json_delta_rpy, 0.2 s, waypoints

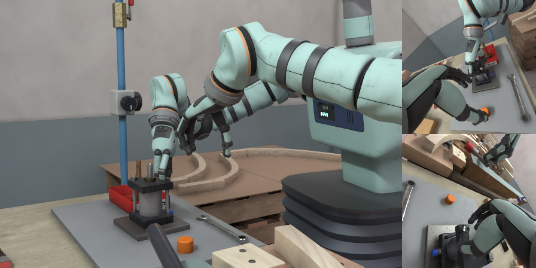R 502 -4 112, -1 -1 -100, 43 90 -1, 10, tips 14 23 90, 14 56 92, 5 36 62. L 457 131 200, -19 -17 -97, -66 75 0, 60, tips 12 -3 104, 20 -76 105, 5 -75 105. Base. Camera 705 865 346, -30 -94 -15, -95 31 0

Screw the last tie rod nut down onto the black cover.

{"right": {"position": {"x": -0.5, "y": 0.5, "z": -0.8}, "rotation": {"roll": 0.3, "pitch": 0.0, "yaw": 21.1}, "grip": 0.12, "thumb": {"thumb_x": 0.1, "thumb_y": 1.1, "thumb_z": 0.5}, "index": {"index_x": 0.0, "index_y": -1.6, "index_z": 0.0}, "middle": {"middle_x": -0.1, "middle_y": 0.1, "middle_z": -0.2}}, "left": {"position": {"x": -0.1, "y": 0.1, "z": 0.0}, "thumb": {"thumb_x": 0.1, "thumb_y": 0.2, "thumb_z": -0.3}, "index": {"index_x": -0.1, "index_y": 0.3, "index_z": -0.2}, "middle": {"middle_x": 0.0, "middle_y": -0.2, "middle_z": 0.0}}, "base": {"forward": 0.1, "left": 0.0, "turn_left": 0.0}}
